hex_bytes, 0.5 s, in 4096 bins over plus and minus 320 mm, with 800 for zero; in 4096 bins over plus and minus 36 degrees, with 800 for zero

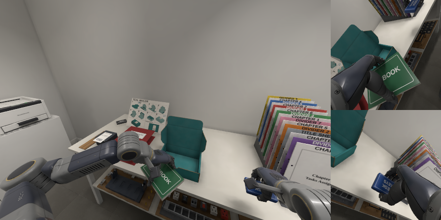R 349 436 266, 8 98 19, 38 -21 90, 51, tips 14 18 124, 21 85 126, 5 84 125, -12 84 121, -28 84 110. L -13 440 327, 0 100 0, -78 0 -62, 96, tips 14 17 121, 21 -110 122, 4 -109 124, -12 -110 121, -28 -102 103. Base. Head 16 23. Camera 1405, 0 39 92, 100 0 0

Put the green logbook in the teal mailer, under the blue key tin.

800800800800800800A0C8008008008008008008008008008008008008008008008008008008008008000008008008008008008008008008008008008008008008008ECAE571C800800
